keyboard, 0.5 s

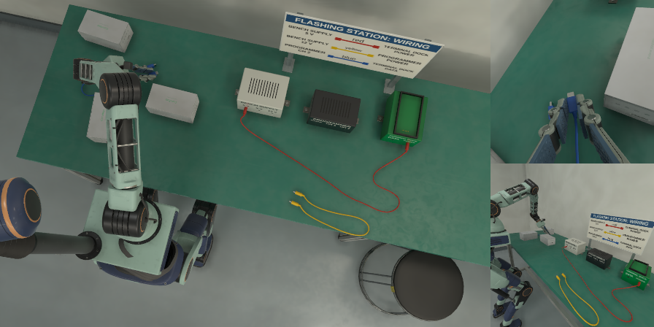R -365 1508 658, 56 78 29, 38 7 -92, 16. Base. Camera 2317, 0 98 20, 100 0 0

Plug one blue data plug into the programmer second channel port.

> a1 r17 w2 i13 q8 j10 x16
